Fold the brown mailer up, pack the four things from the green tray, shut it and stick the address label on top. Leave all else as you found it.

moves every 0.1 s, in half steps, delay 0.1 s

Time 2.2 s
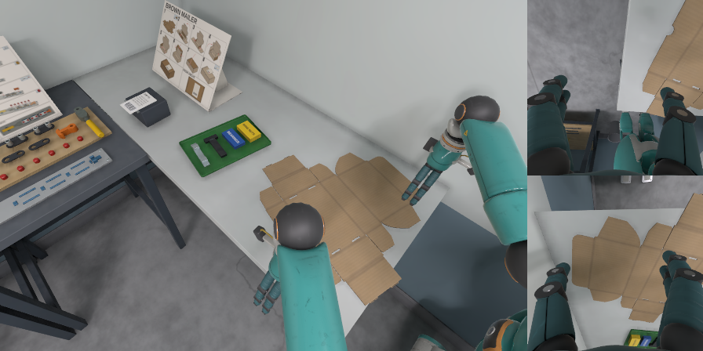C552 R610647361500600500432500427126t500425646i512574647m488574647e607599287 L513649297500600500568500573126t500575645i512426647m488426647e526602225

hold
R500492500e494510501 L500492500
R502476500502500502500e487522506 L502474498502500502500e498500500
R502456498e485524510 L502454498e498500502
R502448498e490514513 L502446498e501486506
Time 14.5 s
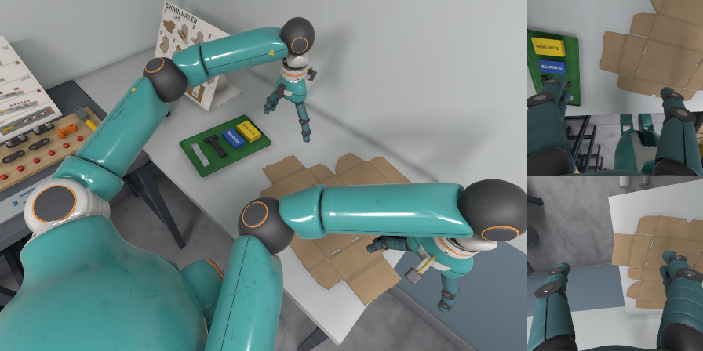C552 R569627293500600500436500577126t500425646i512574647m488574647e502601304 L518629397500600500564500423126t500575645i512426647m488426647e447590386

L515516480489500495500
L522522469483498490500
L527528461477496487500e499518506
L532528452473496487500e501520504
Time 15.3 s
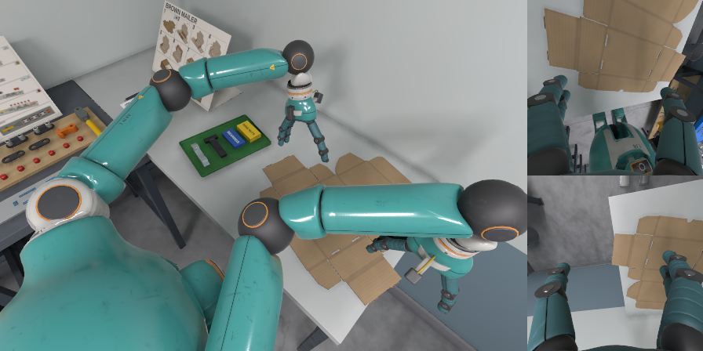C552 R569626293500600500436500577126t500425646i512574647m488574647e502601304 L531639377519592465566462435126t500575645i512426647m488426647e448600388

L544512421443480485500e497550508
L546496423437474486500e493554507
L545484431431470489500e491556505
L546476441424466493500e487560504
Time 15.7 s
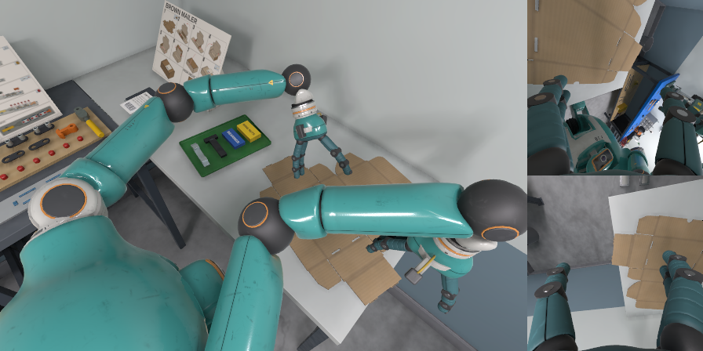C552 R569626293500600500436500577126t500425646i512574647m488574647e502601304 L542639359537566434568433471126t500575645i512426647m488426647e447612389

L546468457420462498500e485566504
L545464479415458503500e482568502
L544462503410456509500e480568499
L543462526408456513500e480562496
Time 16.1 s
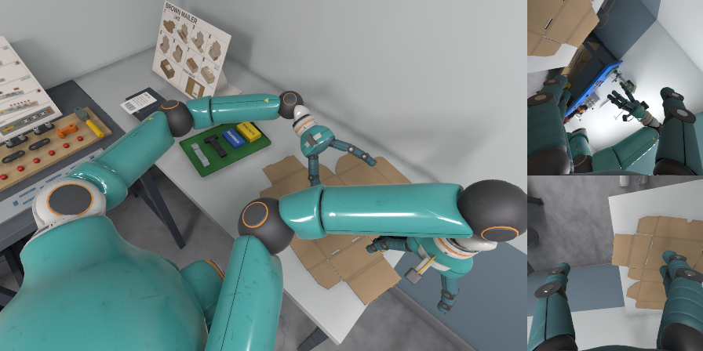C552 R569627293500600500436500577126t500425646i512574647m488574647e502601304 L553631352560519422567435536126t500575645i512426647m488426647e443626390

L547468542409458519500e487556492
L550466555411460521500e495542491
L551480561412462525500e499536490
L548500565412466529500e501532490
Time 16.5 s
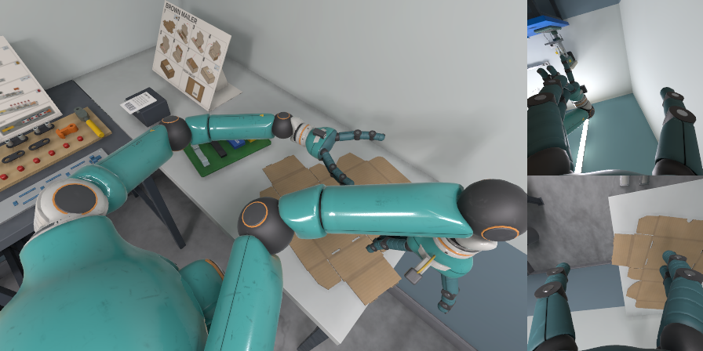C552 R569627293500600500436500577126t500425646i512574647m488574647e502601304 L564622362582482446552489584126t500575645i512426647m488426647e442635388

L542524566411468535500e501530488
L537550561410470541500e500532488
L528570554412474543500e500530488
L520598537411478547500
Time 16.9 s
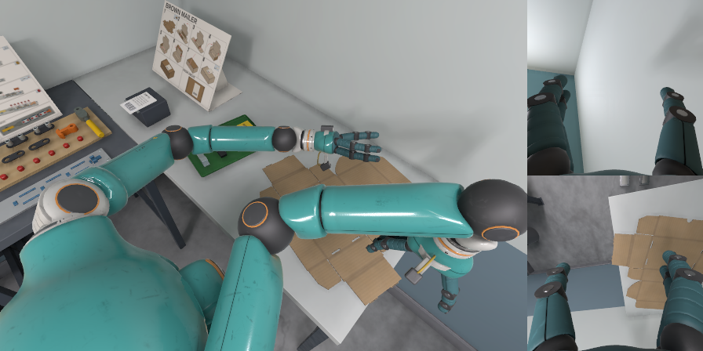C552 R569626293500600500436500577126t500425646i512574647m488574647e502601304 L573630377597483482525558577126t500575645i512426647m488426647e442642386

L510608519415480552500e500530488
L500614498421484555500e501524488
L493610491443488555500e507512491
L493582505481494554500e516488498
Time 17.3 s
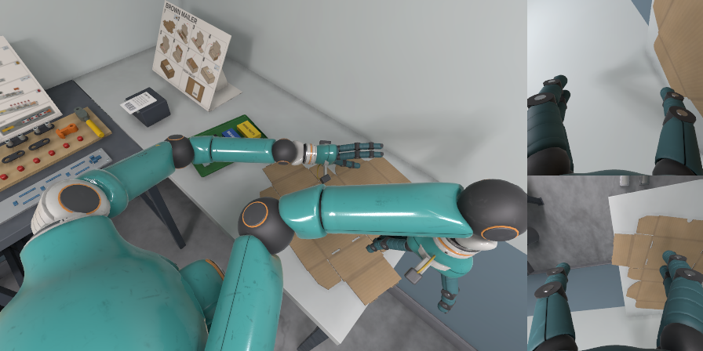C552 R569627293500600500436500577126t500425646i512574647m488574647e502601304 L574655380599516497485595528126t500575645i512426647m488426647e442647383

L493552523516500552500e526466503
L488530535536508549500e527454507
L481516536538514547500e527448507
L474510531534516547500e526450505
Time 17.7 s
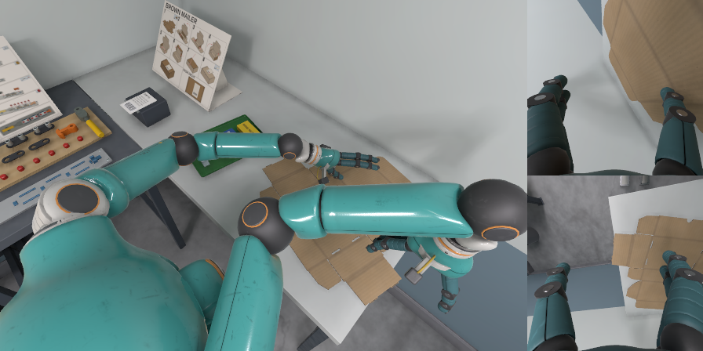C552 R569627293500600500436500577126t500425646i512574647m488574647e502601304 L571667386585552500452578539126t500575645i512426647m488426647e448638384

L468500526531518544500e524452503
L463496522525522541500e520456502
L462490517522522537500e518458500
L462486511518522534500e516460500
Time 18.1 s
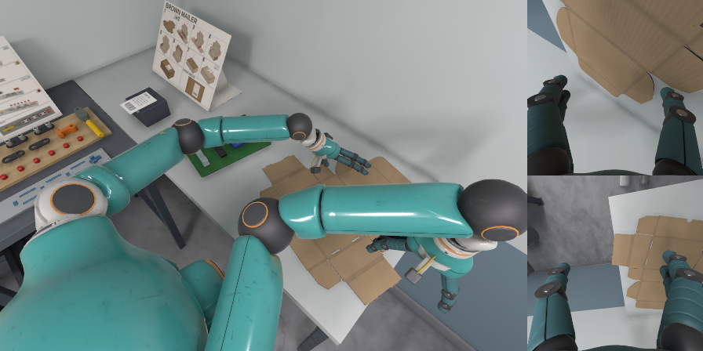C552 R569627293500600500436500577126t500425646i512574647m488574647e502601304 L563667391564577502439549562126t500575645i512426647m488426647e452628385

L463482507514524532500e516462498
L461484505510522530500
L465478504507520525500
L468480502505518523500
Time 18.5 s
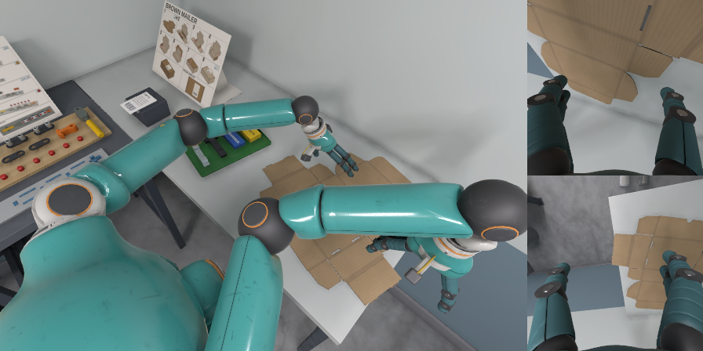C552 R569626293500600500436500577126t500425646i512574647m488574647e502601304 L554663393545589501442529576126t500575645i512426647m488426647e455621385

L472482500506518519500
L478484501504514515500
L482486500502512512500
L486490498501508510500
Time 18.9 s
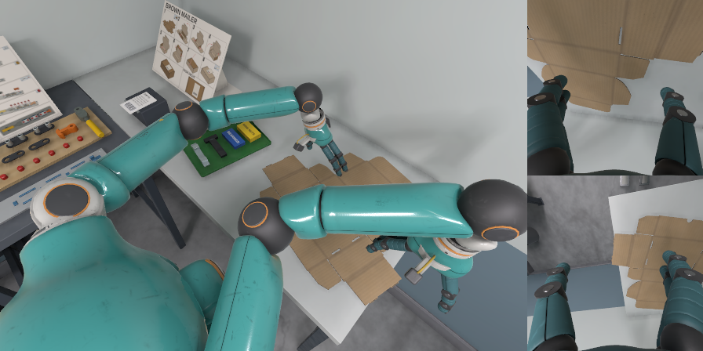C552 R569627293500600500436500577126t500425646i512574647m488574647e502601304 L548659393533594499449519584126t500575645i512426647m488426647e456616384

L490494499499506506500
L496496500
hold
hold
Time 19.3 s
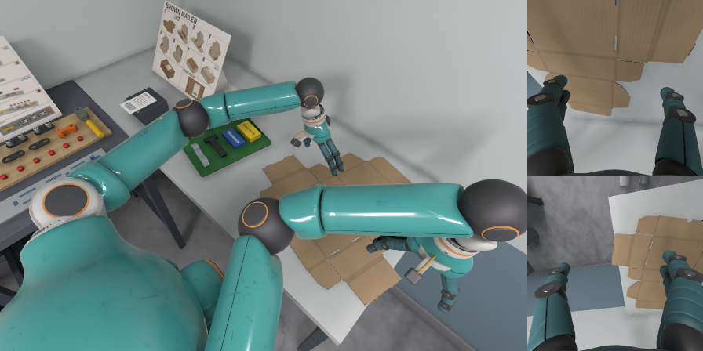C552 R569627293500600500436500577126t500425646i512574647m488574647e502601304 L546658392530595498451517586126t500575645i512426647m488426647e456615384

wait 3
R502498496500502498500
R507496493
R509496491499504496500
R511496489499506494500e508510499
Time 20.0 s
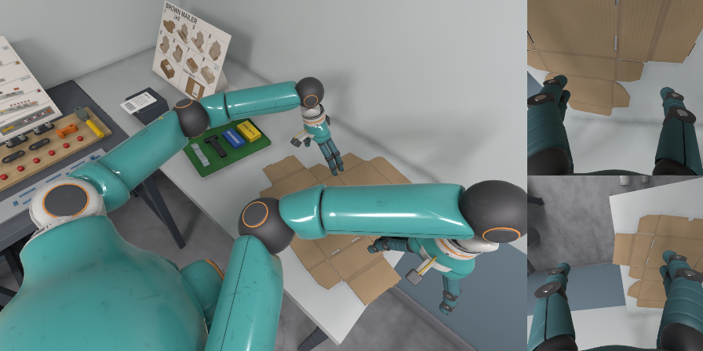C552 R570626292501600500437501578126t500425646i512574647m488574647e503601304 L546658392530595498451517586126t500575645i512426647m488426647e456615384

R512494487499508494500e510512499
R514490486497508492500e512510500
R516488482497508492500e512510498
R519488480497510490500e515510496
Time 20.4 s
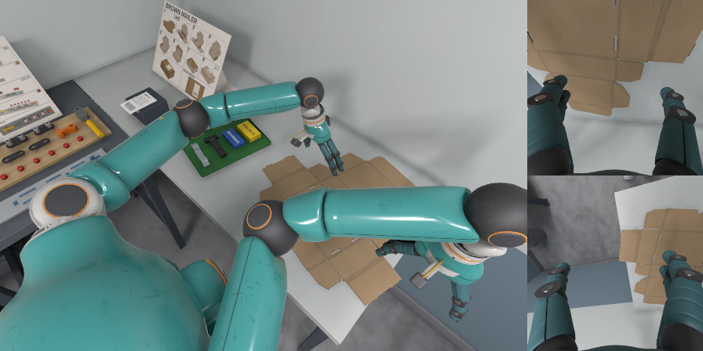C552 R573624289507600498442506581126t500425646i512574647m488574647e506604303 L546658392530595498451517586126t500575645i512426647m488426647e456615384

R521486478498512488500e514512498
R521488476496512487500e516516498
R521484474496512485500e517516496
R522478470496512483500e517516494
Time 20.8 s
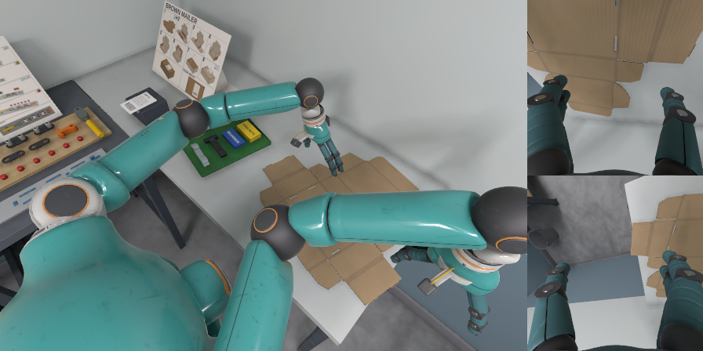C552 R578621284516599495450513586126t500425646i512574647m488574647e509606303 L546659392530596498451517586126t500575645i512426647m488426647e456615384

R520480470496514483500e519520494
R520480470494514483500e521522495
R522476470492514481500e521522495 L500500500
R520474470493514479500e521526493
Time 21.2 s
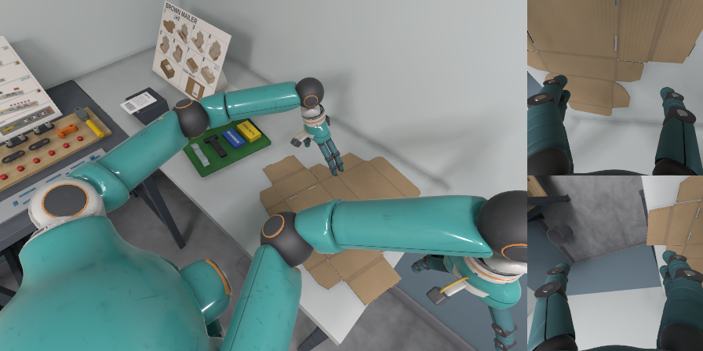C552 R583616277528595489462522590126t500425646i512574647m488574647e513611301 L546658392530595498451517586126t500575645i512426647m488426647e456615384

R518470470493514477500e521528491
R516468470491514477500e521528491
R514470471491514475500e522532489
R511468475489514474500e524536489
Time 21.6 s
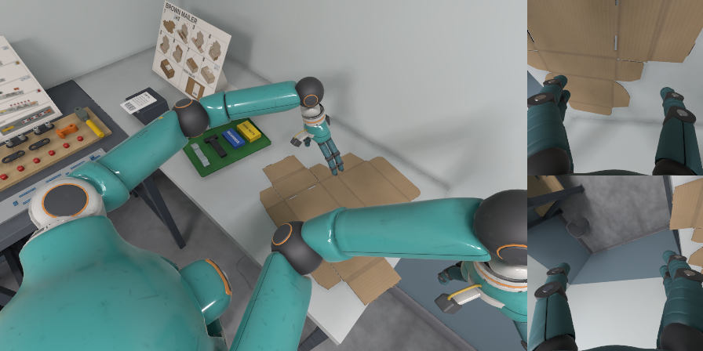C552 R587610271543588479477533592126t500425646i512574647m488574647e518618299 L546658392530595498451517586126t500575645i512426647m488426647e456615384

R509462479489512472500e522534487
R506466483487510472500e522540485
R504462486486510470500e520540482
R499466494486508470500e519544480
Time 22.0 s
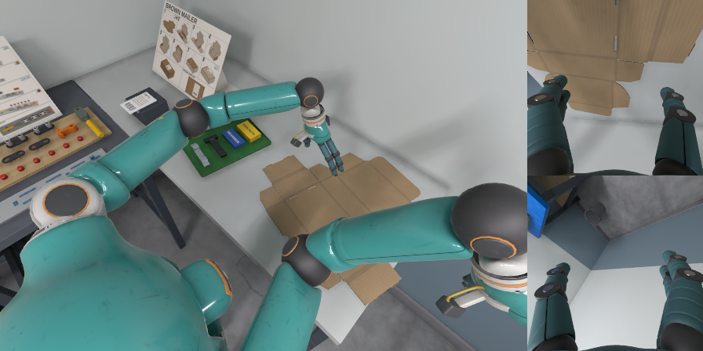C552 R589601266558574467494544590126t500425646i512574647m488574647e523626296 L546658392530595498451517586126t500575645i512426647m488426647e456615384

R496466500486506470500e519544478
R493468505484504468500e517548476
R488472513482502467500e517550476
R483474522480498467500e515550474
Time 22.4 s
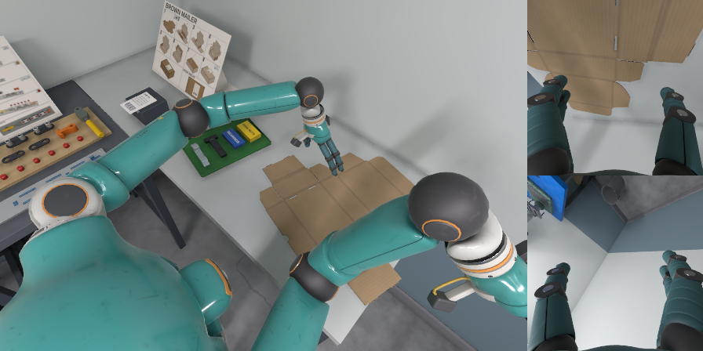C552 R588593266573554457510554584126t500425646i512574647m488574647e527636291 L546658392530595498451517586126t500575645i512426647m488426647e456615384

R480480530480496469500e514552469
R477486535480494469500e510552467
R474494543478490469500e508554465
R471498553471486470500e511554459
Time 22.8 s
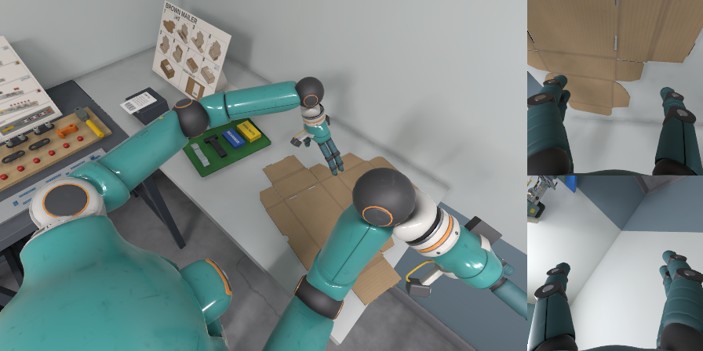C552 R583589273584527454521563575126t500425646i512574647m488574647e530648284 L546658392530595498451517586126t500575645i512426647m488426647e456615384

R473494557461482473500e518546456
R476484562443480475500e531534449
R483476570420482478500e548522439
R490474579398488479500e561506431
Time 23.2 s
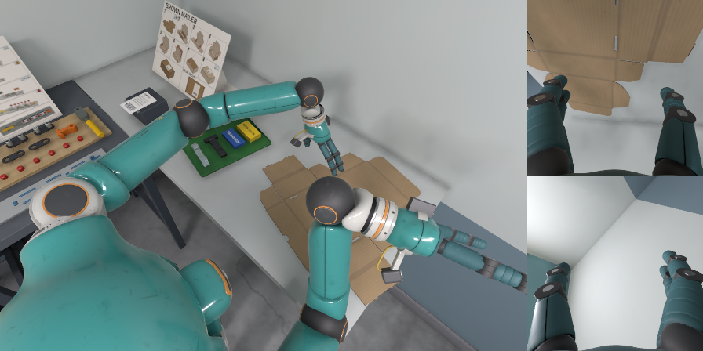C552 R577586287592493462527582551126t500425646i512574647m488574647e537656272 L546658392530595498451517586126t500575645i512426647m488426647e456615384

R495486586384496479500e566498422
R499510587378506479500e565492417
R505536585374512478500e562488411
R517558575380516475500e556484406
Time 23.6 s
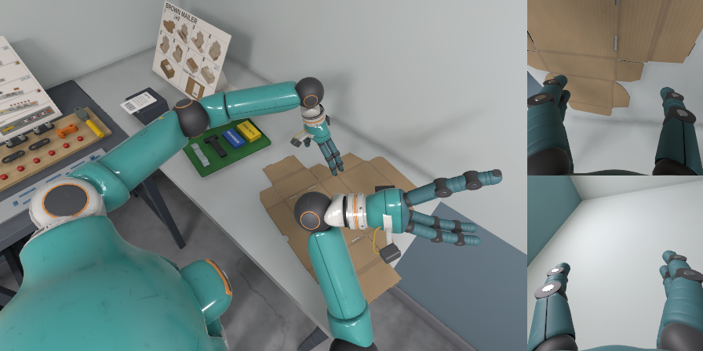C552 R576584306588454487541586470126t500425646i512574647m488574647e551654255 L546658392530595498451517586126t500575645i512426647m488426647e456615384

R528558552405508468500e549484395
R530528518454486462500e536490394
R519488492501464464500e519498410
R504466482522450470500e509502429
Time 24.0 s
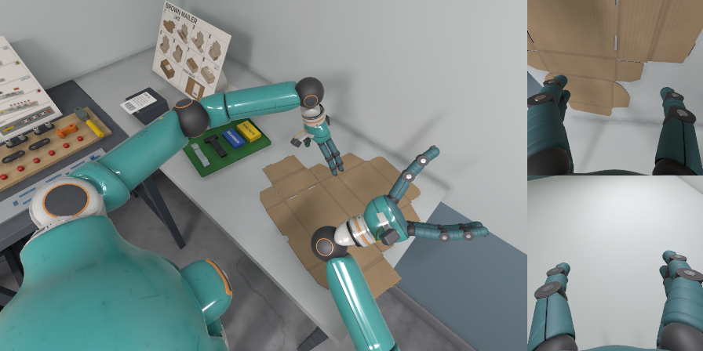C552 R581593315572433518559546434126t500425646i512574647m488574647e558653234 L546658392530595498451517586126t500575645i512426647m488426647e456615384

R494462481525446477500e505504442
R490464483521446480500e503502448
R484468484514446484500e500500450
R477474491506446483500e500494450
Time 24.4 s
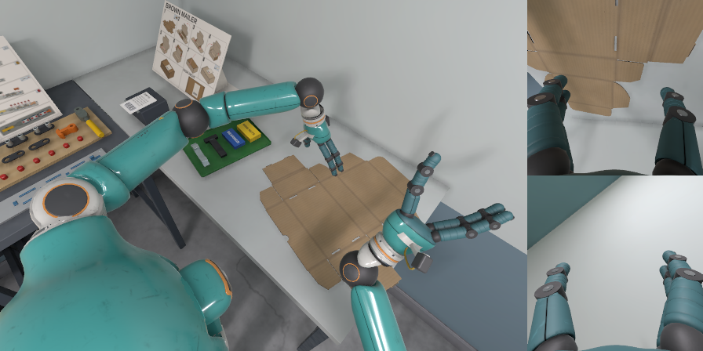C552 R579584312549418530587541472126t500425646i512574647m488574647e559653221 L546658392530595498451517586126t500575645i512426647m488426647e456615384

R467488504495446479500e502490450
R450502526479448473500e506478450
R433528554456456464500e513462457
R433560580437476454500e518450468
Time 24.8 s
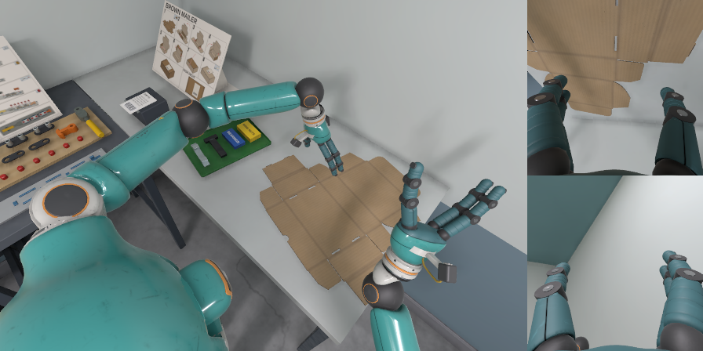C552 R569583316517417553597523505126t500425646i512574647m488574647e561648211 L546658392530595498451517586126t500575645i512426647m488426647e456615384

R458582594432500449500e519452492
R486582595436516446500e518458514
R509580592443524442500e515468528
R520572585447524441500e513474538
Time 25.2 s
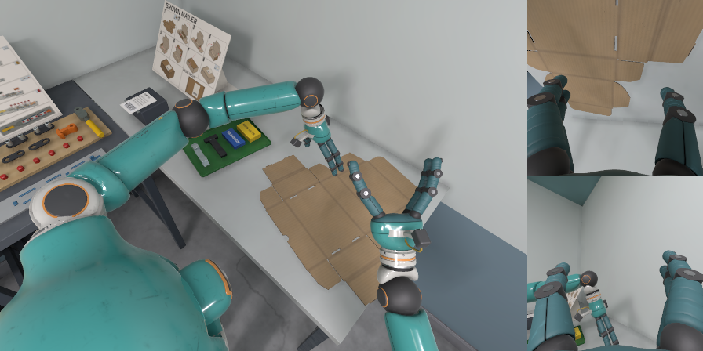C552 R561601337493451587599486500126t500425646i512574647m488574647e564640213 L546658392530595498451517586126t500575645i512426647m488426647e456615384

R521564575451522441500e513478542
R522566567453518442500
R519562555455512442500e507480543
R520558547455508444500e505482543
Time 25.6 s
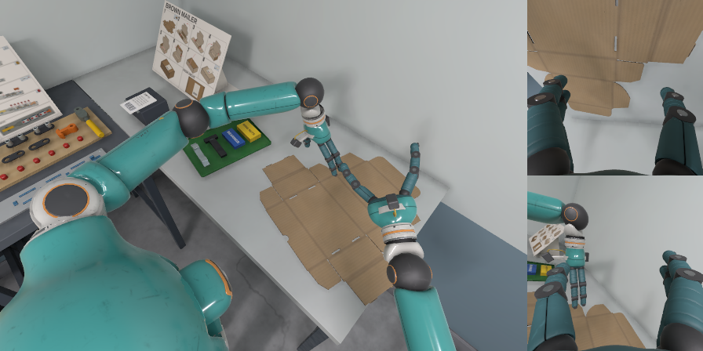C552 R566617353494488599582443498126t500425646i512574647m488574647e567635222 L546658392530595498451517586126t500575645i512426647m488426647e456615384

R518560536454502446500e505480541
R517558526456498448500e505480539
R518548518456494448500e503476539
R515548512458490450500e501474538
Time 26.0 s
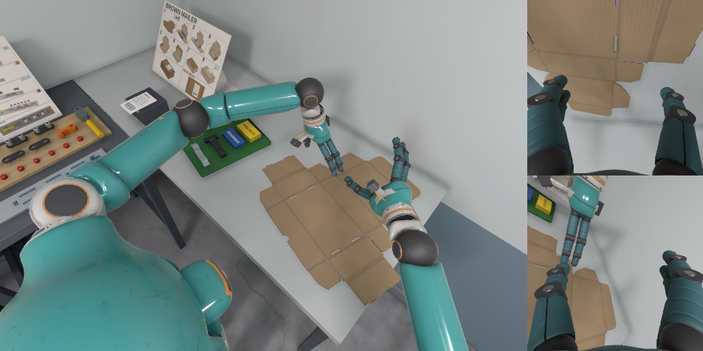C552 R570630361498522597552417520126t500425646i512574647m488574647e567630231 L546658392530595498451517586126t500575645i512426647m488426647e456615384

R513544506459488455500e500474534
R512540500459486459500e500474534
R511532493461482461500e500474534
R509528489462480463500e498476532
